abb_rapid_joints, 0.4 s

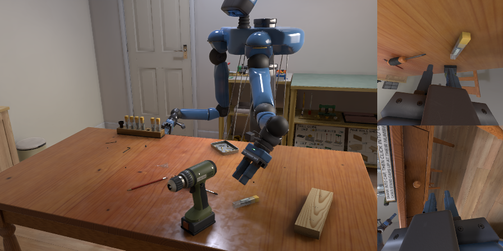R joints 15 -11 107 56 -64 2, 508 -157 658, 67 59 -45, -7 -55 -83, 22. L joints 61 55 51 36 -82 120, 544 771 831, 68 1 -73, 2 100 4, 34. Torso joints 457. Base. Camera 1093 1603 1367, -38 -87 -32, -91 41 -3
T_ROB_R: MoveAbsJ [15.0,-10.8,107.3,56.3,-64.0,1.5], vmax, fine, tool0;
T_ROB_R: g_MoveTo 21.6;
T_ROB_L: MoveAbsJ [60.6,55.1,50.7,36.3,-82.3,119.8], vmax, fine, tool0;
T_ROB_L: g_MoveTo 33.6;
Set_torso [457.0];
Set_base [0.0,0.0,0.0];

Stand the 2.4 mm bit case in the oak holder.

T_ROB_R: MoveAbsJ [15.0,-10.8,107.3,56.3,-63.9,1.5], vmax, fine, tool0;
T_ROB_L: MoveAbsJ [61.7,54.8,49.7,38.9,-81.4,120.5], vmax, fine, tool0;
Set_base [0.1,0.1,0.0];
